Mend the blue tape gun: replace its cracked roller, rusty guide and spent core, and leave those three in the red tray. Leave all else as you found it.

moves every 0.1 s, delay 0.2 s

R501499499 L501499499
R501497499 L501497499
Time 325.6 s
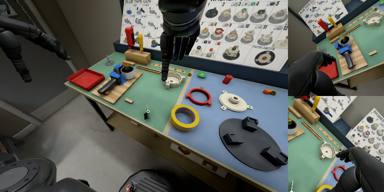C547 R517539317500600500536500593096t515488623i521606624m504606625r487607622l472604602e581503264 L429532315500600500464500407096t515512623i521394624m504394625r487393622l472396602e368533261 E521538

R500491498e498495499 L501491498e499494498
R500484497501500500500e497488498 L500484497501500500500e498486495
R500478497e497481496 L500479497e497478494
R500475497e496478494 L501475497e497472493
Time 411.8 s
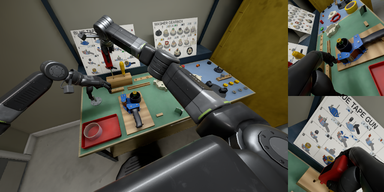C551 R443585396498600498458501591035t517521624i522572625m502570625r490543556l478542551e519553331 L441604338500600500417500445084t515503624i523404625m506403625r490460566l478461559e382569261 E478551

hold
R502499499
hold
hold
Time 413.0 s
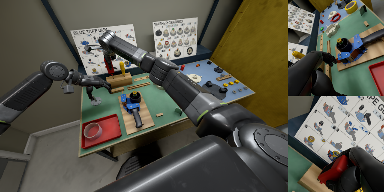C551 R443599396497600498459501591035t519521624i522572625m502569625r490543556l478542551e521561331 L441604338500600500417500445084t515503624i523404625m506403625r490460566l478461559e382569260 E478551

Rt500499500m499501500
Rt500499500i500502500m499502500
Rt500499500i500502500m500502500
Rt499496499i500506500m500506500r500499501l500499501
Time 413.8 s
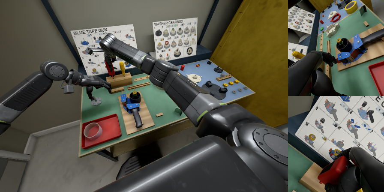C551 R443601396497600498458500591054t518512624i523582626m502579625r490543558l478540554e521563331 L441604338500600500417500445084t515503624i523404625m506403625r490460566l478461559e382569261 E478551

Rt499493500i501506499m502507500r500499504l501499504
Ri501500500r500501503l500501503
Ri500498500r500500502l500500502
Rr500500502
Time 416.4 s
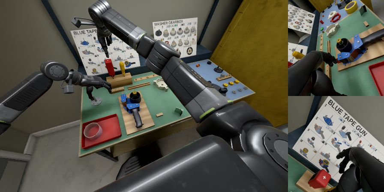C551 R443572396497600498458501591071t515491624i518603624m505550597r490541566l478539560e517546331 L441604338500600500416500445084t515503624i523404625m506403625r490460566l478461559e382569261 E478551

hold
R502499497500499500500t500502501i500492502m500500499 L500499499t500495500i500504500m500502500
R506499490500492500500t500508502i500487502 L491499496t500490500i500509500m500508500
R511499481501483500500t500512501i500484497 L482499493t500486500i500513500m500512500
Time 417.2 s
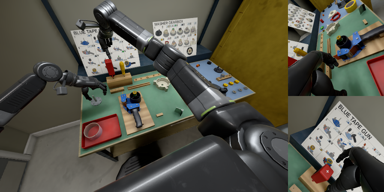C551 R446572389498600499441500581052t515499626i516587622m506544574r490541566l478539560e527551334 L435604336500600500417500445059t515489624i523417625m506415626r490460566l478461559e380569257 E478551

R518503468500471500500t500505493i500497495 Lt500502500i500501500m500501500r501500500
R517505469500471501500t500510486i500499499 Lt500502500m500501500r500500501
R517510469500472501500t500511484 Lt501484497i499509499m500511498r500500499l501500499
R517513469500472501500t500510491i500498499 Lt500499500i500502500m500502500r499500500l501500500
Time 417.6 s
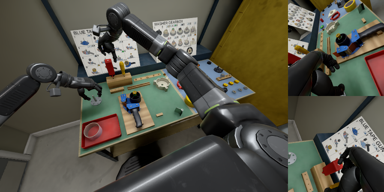C551 R453572377498600500414499552040t516505623i516578608m506544574r490541566l478539560e540557337 L431604335500600500417500445039t515478624i523425625m506424625r490460566l478461559e378569255 E478551

R517521468500471500500t500512500i502488496m500500498r500500498l501501498 Lt500491499i500505499m500505499r500500499
R517528469500472500500t500501498i500499500m500499500r500499500l501500500 Lt499508502i501497501m500496501r500500501l500500501
R514537474500476501500t500502498i501496499m500500499r500500499
R512542478499480501500t501496496i499506502m500500501r500500501l500500501
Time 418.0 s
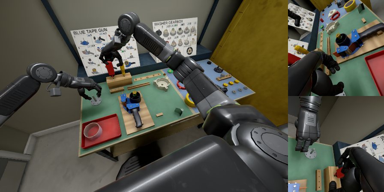C551 R460578365497600500401497514024t516519610i517573607m506544574r490541566l478539559e549565336 L431604335500600500416500445030t516474623i523429625m506429625r490460566l479461559e378569255 E478551

R510546482499484500500e513524492 Lt500503500i500499500
R509546485500486500500
R507543487500489500500
R505538489500491500500i500501500
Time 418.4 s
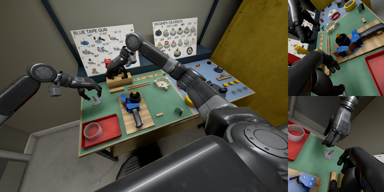C551 R464595355497600499401497485025t516519607i517574607m506544574r490540566l479539559e555576333 L431604335500600500417500445037t515479625i524427626m506427625r490460566l479461560e378569255 E478551

R504531493500494501500
R503526496
R502523497500499500500
R501521498500499500500
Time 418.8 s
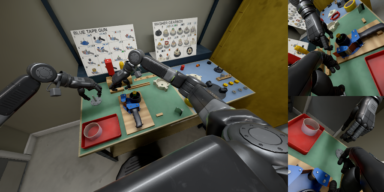C551 R466611351496600499404496472027t517518607i516576608m506544574r490540566l479539560e558584330 L431604335500600500417500445038t515480624i524427626m506427625r490460566l479461560e378569255 E478551

R501513498
hold
hold
hold
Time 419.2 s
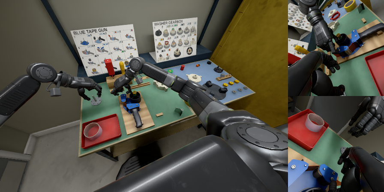C551 R467620351496600499405496470027t517518607i516576608m506544574r490540566l479539560e559588328 L431604335500600500417500445038t515480624i524427626m506427625r490460566l479461560e378569255 E478551

hold
R500499500
L500499499
R499498500
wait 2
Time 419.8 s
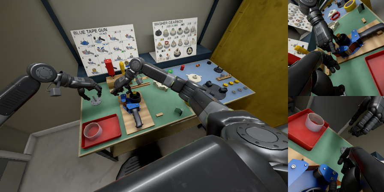C551 R467620351496600499405496470027t517518607i516576608m506544574r490540566l479539560e559588328 L431604335500600500416500445038t515480624i524427626m506427625r490460566l479461560e378569255 E478551

hold
R502507498500501500500
R502513498500502499500
R502515498
R501511499
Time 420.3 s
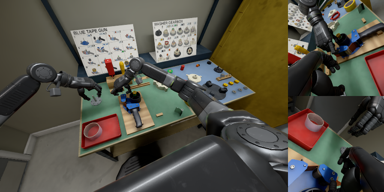C551 R467620351496600499405496470027t517518607i516576608m506544574r490540566l479539560e558588328 L431604335500600500417500445038t515480624i524427626m506427625r490460566l479461560e378569255 E478551

R500510499
R500508499
hold
hold
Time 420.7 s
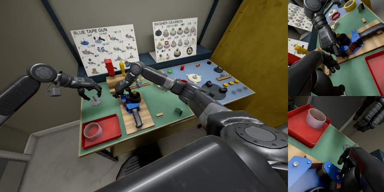C551 R467626351497600499404497472027t517518607i516576608m506544574r490540566l479539560e559590327 L431604335500600500417500445038t515480624i524427626m506427625r490460566l479461560e378569255 E478551

R501500500t500503500i500497500
Rt500505500i500495500
Rt500505500
Ri501495500
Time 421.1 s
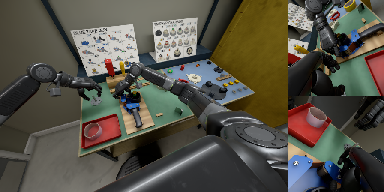C551 R467627351497600499404497472026t517518607i516575608m506544574r490540566l479539560e559591327 L431604335500600500417500445038t515480624i524427626m506427625r490460566l479461560e378569255 E478551

Ri500495500
Rt500499500i500499500
Ri500499499m500500499r500500499l500500499
Rt500501499i501498498m500500497r500500497l500500497
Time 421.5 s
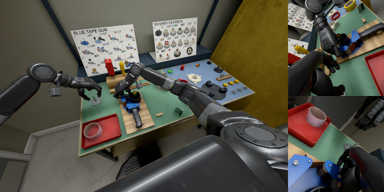C551 R467628351497600499404497472020t517522607i517570608m506544574r490540566l479539560e558591327 L431604335500600500417500445038t515480624i524427626m506427625r490460566l479461560e378569255 E478551

Rl501500497
Rt500504499i500496499m500500497r500500497
Rm500500497r500500497l501501498
Rm500500497l500500498
Rm500500497r500500497l500500498
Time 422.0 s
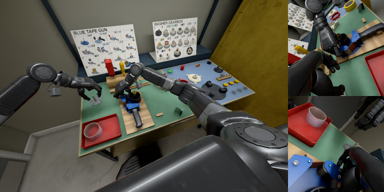C551 R467628351497600499404497472019t517523606i517569607m506544571r490540563l479539556e559591326 L431604335500600500416500445038t515480624i524427626m506427625r490460566l479461560e378569255 E478551

Rm500500497l500500498
Rm500500497r500501498l500501498
hold
hold
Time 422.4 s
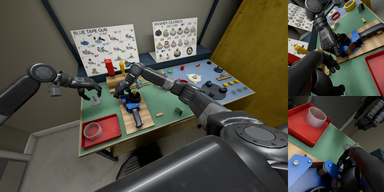C551 R467627351497600499404497472018t517524606i517569607m506544567r490540560l479540554e559591327 L431604335500600500417500445038t515480624i524427626m506427625r490460566l479461560e378569255 E478551

Rm500501499r500501499l500501499
hold
R501498499
R501496499
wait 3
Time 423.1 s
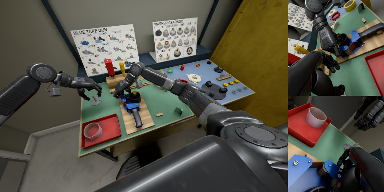C551 R467627351497600499404497472018t517524606i517569607m506545564r490542558l478541552e559591327 L431604335500600500417500445038t515480624i524427626m506427625r490460566l479461560e378569255 E478551

R500498499
R500498500500498500500
R499498499
hold
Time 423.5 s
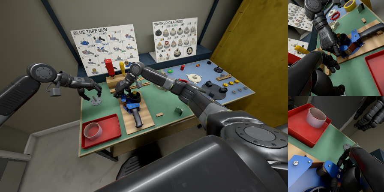C551 R467627351497600499404497472018t517524606i517569607m506545564r490542558l478541552e559590327 L431604335500600500417500445038t515480624i524427626m506427625r490460566l479461560e378569255 E478551

R500499498
R501499498
hold
R501499499
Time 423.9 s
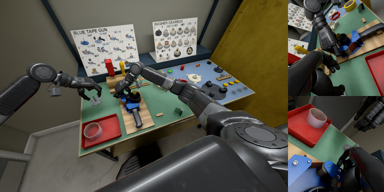C551 R467627351497600499405497470018t516524606i517569607m506545564r490542558l478541552e558590327 L431604335500600500417500445038t515480624i524427626m506427625r490460566l479461560e378569255 E478551

R501499500
hold
hold
hold
hold
R500499499
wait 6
R500499499
hold
R501499498
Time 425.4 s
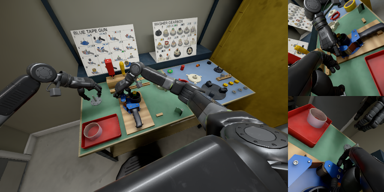C551 R467627351497600499405497470018t517524606i517569607m506545564r490542558l478541552e558590327 L431604335500600500417500445038t515480624i524427626m506427625r490460566l479461560e378569255 E478551

hold
R502498499
hold
R501499500
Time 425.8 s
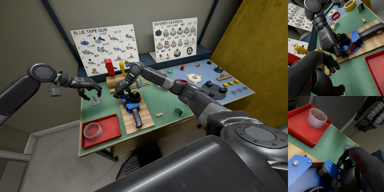C551 R467627350497600499405497470018t516524606i517569607m506545564r490542558l478541552e558590327 L431604335500600500417500445038t515480624i524427626m506427625r490460566l479461560e378569255 E478551

R500499500
hold
hold
hold
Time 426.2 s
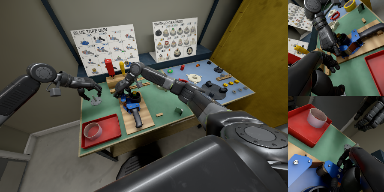C551 R467627351497600499405497470018t517524606i517569608m506545564r490542558l478541552e558590327 L431604335500600500417500445038t515480624i524427626m506427625r490460566l479461560e378569255 E478551

hold
R501497499
R501494499
R501492499
R500491499
R501489499
R501488499
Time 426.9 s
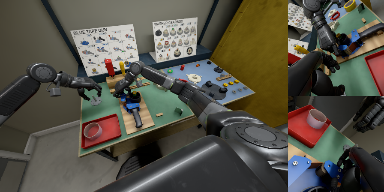C551 R467625351497600499405497470018t517524606i517569608m506545564r490542558l478541552e558590327 L431604335500600500417500445038t515480624i524427626m506427625r490460566l479461560e378569255 E478551

R501491499
hold
hold
hold
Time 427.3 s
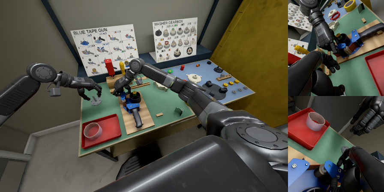C551 R467621351497600499405497470018t517524606i517569608m506545564r490542558l478541552e558588328 L431604335500600500417500445038t515480624i524427626m506427625r490460566l479461560e378569255 E478551

R501489499
R502478500
R509474501501502500500
R518478503500503500500 L502499499500501500500
